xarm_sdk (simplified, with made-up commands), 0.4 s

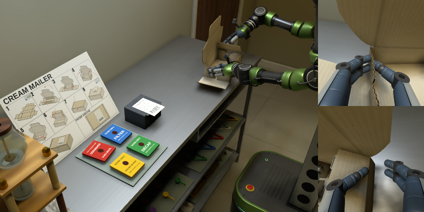R 513 -131 90, 61 34 -71, 29 -94 -20, 33, tips 0 -13 141, 12 37 146, -12 37 146. L 484 93 50, 93 -2 -37, -1 -100 4, 0, tips 0 8 144, 12 -6 146, -12 -5 146. Base. Camera -123 1429 891, 46 -66 -59, -82 -57 0
right.set_servo_cartesian([512.5, -130.6, 89.6, -164.6, -42.2, 6.7])
right.set_gripper_position(223)
right.move_thumb(0.0, -13.5, 141.1)
right.move_index(11.5, 36.7, 146.4)
right.move_middle(-11.5, 36.9, 146.3)
left.set_servo_cartesian([483.8, 93.1, 49.5, 174.5, -68.1, 4.8])
left.set_gripper_position(0)
left.move_thumb(0.0, 8.2, 144.0)
left.move_index(11.5, -6.4, 146.3)
left.move_middle(-11.5, -5.5, 145.6)
base.move(0.0, 0.0, 0.0)

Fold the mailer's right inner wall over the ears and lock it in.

right.set_servo_cartesian([508.3, -104.2, 74.3, -168.5, -42.0, 7.4])
right.set_gripper_position(184)
right.move_thumb(0.0, -14.1, 145.5)
right.move_index(11.5, 29.0, 146.4)
right.move_middle(-11.5, 29.2, 146.4)
left.set_servo_cartesian([486.1, 92.6, 45.9, 176.2, -70.2, 3.1])
left.move_thumb(0.0, -18.1, 128.4)
left.move_index(11.5, 16.1, 134.4)
left.move_middle(-11.5, 15.9, 134.1)
base.move(0.0, 0.1, 0.0)
